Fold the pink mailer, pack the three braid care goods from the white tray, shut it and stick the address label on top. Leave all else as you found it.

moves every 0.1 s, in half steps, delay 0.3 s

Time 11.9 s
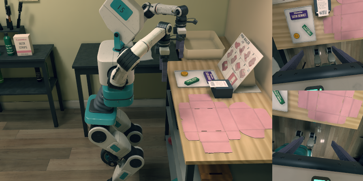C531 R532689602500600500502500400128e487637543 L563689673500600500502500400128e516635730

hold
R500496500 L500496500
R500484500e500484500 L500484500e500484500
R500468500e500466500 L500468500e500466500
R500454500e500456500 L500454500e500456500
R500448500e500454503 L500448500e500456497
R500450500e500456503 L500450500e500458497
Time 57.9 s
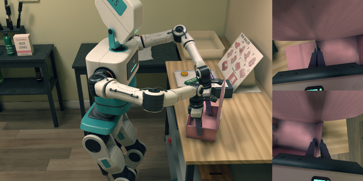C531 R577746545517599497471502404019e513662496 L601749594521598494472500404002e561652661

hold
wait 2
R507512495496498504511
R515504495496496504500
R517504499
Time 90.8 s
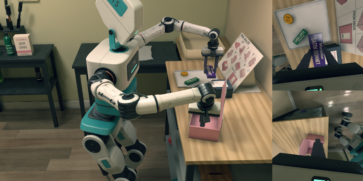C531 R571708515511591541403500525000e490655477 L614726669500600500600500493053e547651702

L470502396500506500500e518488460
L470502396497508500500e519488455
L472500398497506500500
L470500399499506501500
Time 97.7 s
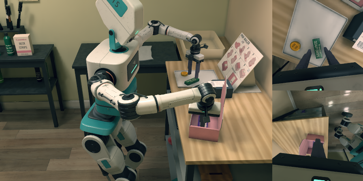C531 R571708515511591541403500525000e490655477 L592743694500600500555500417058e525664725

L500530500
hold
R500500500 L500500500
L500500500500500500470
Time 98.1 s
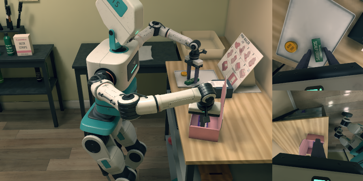C531 R571708515511591541403500525000e490655477 L591754693500600500557500418058e526666725

hold
hold
hold
hold
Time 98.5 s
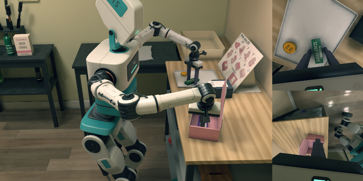C531 R571708515511591541403500525000e490655477 L591754693500600500557500418057e526666725

hold
L500494500500500500492
L500472500
L501448499
L500438500
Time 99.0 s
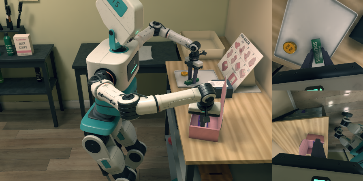C531 R571708515511591541403500525000e490655477 L591753694500600500557500418035e526666725

L500442500
L499466499
hold
L500500500
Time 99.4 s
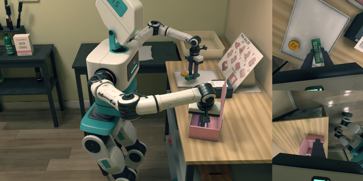C531 R571708515511591541403500525000e490655477 L591742693500600500557500418035e524664726

hold
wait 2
L498492463500494500500
L495484425500488500500
L495478403500486500500
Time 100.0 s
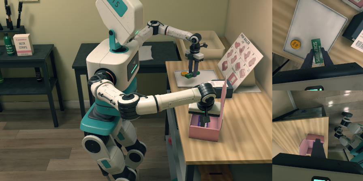C531 R571708515511591541403500525000e490655477 L591740693500600500557500418035e524664726

L494476394500484500500e541470467
L493476393500484500500
L494476391497484500500
L494478391497482500500
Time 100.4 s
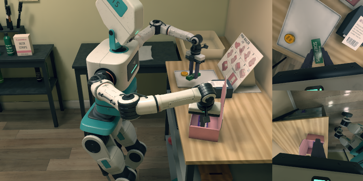C531 R571708515511591541403500525000e490655477 L590736674500600501565501424035e532660720

L493478393500482500500
L493478393500484500500e545470436
L494478391497484500500e542468430
L494482391497484500500e539472425
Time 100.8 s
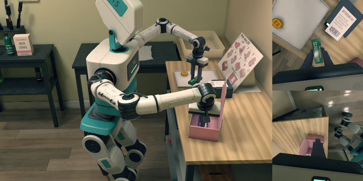C531 R571708515511591541403500525000e490655477 L589732653500600501574501432035e543654708

L494488391499482499500
L494494391499482499500
L495498390497484500500
L494500388499484501500
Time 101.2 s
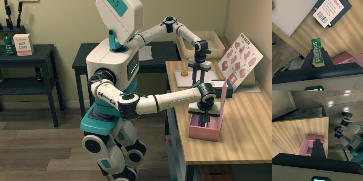C531 R571708515511591541403500525000e490655477 L588727629500600501582501442035e552648691

L493502390500484500500
L493502390499482499500e513496400
L495502390499482499500
L495502390499484499500
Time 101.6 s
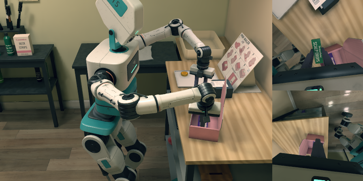C531 R571708515511591541403500525000e490655477 L586727604499600501589501454035e559648670

L494504391499484499500
L494512394499484499500
L496528404499484499500
L497560438
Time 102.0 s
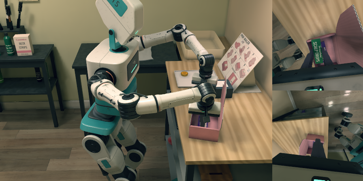C531 R571708515511591541403500525000e490655477 L585728580499600501594501466035e559649646

L502590474500496497500
L504588496
L501564501499500499500
L501534501
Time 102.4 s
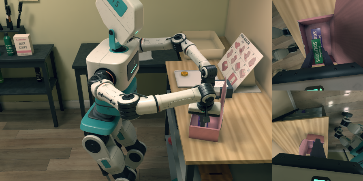C531 R571708514511591541403500525000e490655477 L584737563499600501597501475035e557659630

L501514501499500499516
L500504500
hold
hold
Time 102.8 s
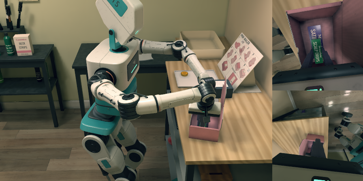C531 R571708515511591541403500525000e490655477 L584749563500600500597500475035e557663630

hold
hold
hold
hold
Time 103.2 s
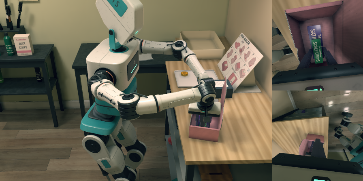C531 R571708515511591541403500525000e490655477 L584750563500600500597500475051e557663630

L500466500
L500430503500500500525
L501410514e499444518
L500410530e501442534
L500438565e510452569
L498474596e515466596
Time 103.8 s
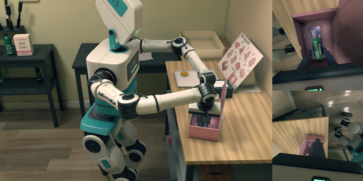C531 R571708515511591541403500525000e490655477 L584737564501600500597499475063e557656633

L500490612
L500492612
L500494612
L499494613
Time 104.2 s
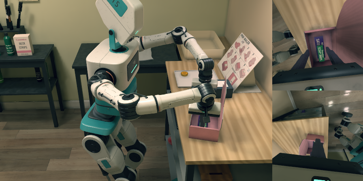C531 R571708515511591541403500525000e490655477 L584728582501600499597499475076e559647652

L499494613
L499496613e476496594
L499500613e468500593
L500502612e464508592
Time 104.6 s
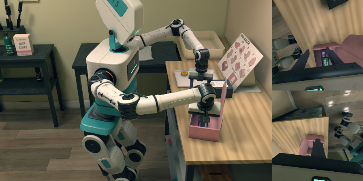C531 R571708515511591541403500525000e490655477 L584726610501600499597499475076e557646676

L500506612e461516587
L499510610e457520582
L499516610e452524578
L499518610
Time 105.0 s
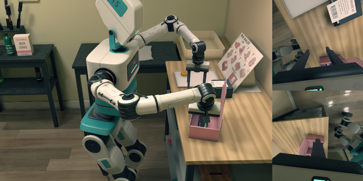C531 R571708515511591541403500525000e490655477 L584727631501600499597499475076e549647698

L500520612
L500518609
L500520609
L499520610
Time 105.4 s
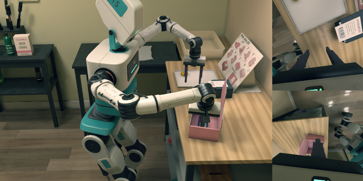C531 R571708515511591541403500525000e490655477 L583730656500600499597499475076e537654715

L499520610
L500518609
L500518609
L499520608
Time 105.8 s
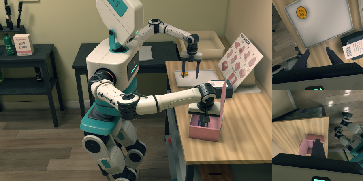C531 R571708515511591541403500525000e490655477 L583735683500600499597500475076e523663726

L500520609
L500518609
L499518602
L498516588
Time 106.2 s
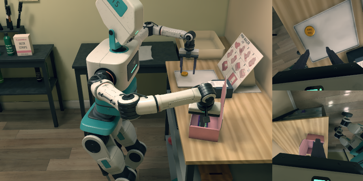C531 R571708515511591541403500525000e490655477 L583739704500600499597500475076e513669731

L501508552
L501502517
L501500501
hold
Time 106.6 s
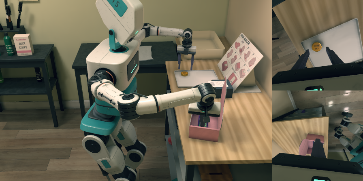C531 R571708515511591541403500525000e490655477 L582742722500600499597500475076e508672733

L500504500
L496524496
L494544495
L496554496
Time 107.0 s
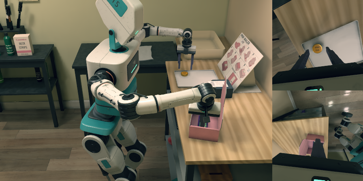C531 R571708515511591541403500525000e490655477 L582742722500600500597500475076e508672733

L500550497
L500530500
hold
hold
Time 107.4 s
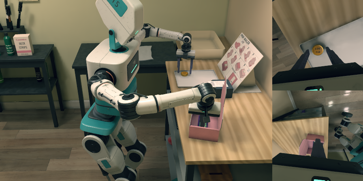C531 R571708515511591541403500525000e490655477 L582753722500600500597500475076e509672733

L500500500500500500470
hold
hold
hold
hold
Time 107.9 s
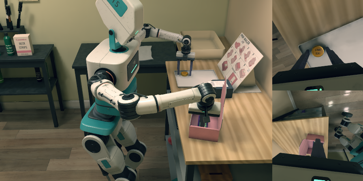C531 R571708515511591541403500525000e490655477 L582754722500600500597500475076e509672733

hold
L501494499
L501472499500500500493
L500448500
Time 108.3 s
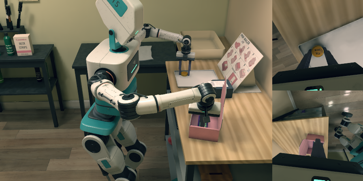C531 R571708515511591541403500525000e490655477 L582754722500600500597500475052e509672733

L500438500
L500442500
L500466500
hold
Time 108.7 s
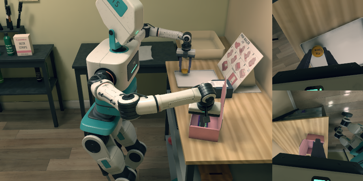C531 R571708515511591541403500525000e490655477 L582745722500600500597500475052e508672733

L500500500
hold
L500498494
L501494463
L504488428
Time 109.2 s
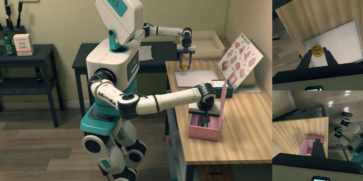C531 R571708515511591541403500525000e490655477 L582740722500600500597500475052e508672733

L506486405
L506484396
L506484394
L506484394e546476477
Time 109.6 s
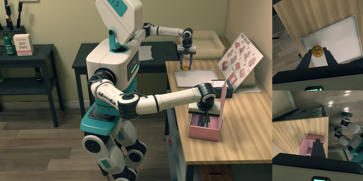C531 R571708515511591541403500525000e490655477 L582739711500600500597500475052e511670732

L506484394e548470474
L506484394e555468467
L504484395
L506484394
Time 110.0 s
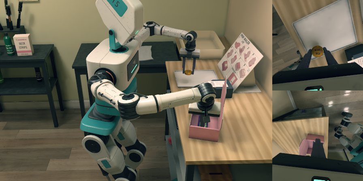C531 R571708515511591541403500525000e490655477 L584735688500600501597500475052e522665727

L507484395
L507484395
L506484394e555470437
L504484395e552470431
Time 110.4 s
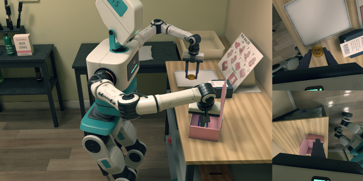C531 R571708515511591541403500525000e490655477 L585732664500600501597500475052e536658717

L506486396e549474426
L506490394
L506494394
L506496394
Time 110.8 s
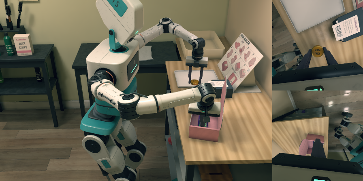C531 R571708515511591541403500525000e490655477 L586728641500600501597500475052e548652701

L506498394
L506502394
L507504392
L507506395e514500402
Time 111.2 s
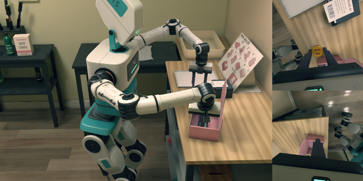C531 R571708515511591541403500525000e490655477 L588727617500600501597501475052e557650682

L506514399
L505530409
L503564443
L503588479
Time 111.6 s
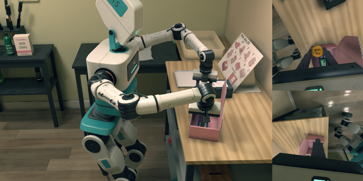C531 R571708515511591541403500525000e490655477 L589729591499600501597501475052e561651659

L503584497
L501562501
L501534501
L500514503500500500517
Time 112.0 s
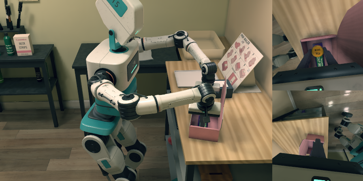C531 R571708515511591541403500525000e490655477 L590743583500600500597500475052e562660651

hold
L500502500
hold
L500500500
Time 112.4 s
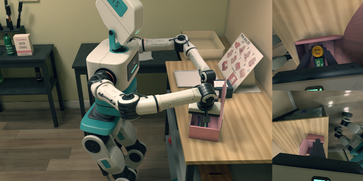C531 R571708515511591541403500525000e490655477 L590750583500600500597500475054e562663651

hold
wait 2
L500468500
R504498501500500500532 L501432501
R517486508493500502500 L500408503
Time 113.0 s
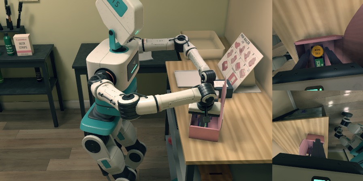C531 R571708515511591541403500525000e490655477 L590749584500600500597500475069e562663651

R536474517489500503500 L502402510499500501463
R553462525483500504500 L509410535493500502500e493452546
R562460527479500505500 L515424560489500503500
R571466530479500505500 L520432573487500505500
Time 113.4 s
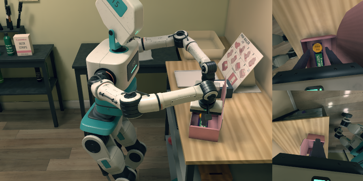C531 R575705516510592537403500525000e495653481 L590731584500600499597500475069e561654654

R573482530482500505500 L527434571487500505500
R568502524487500505500 L541430559487500505500
R555516518493500505500 L553428546489500503500
R530516509 L568430527492500503500
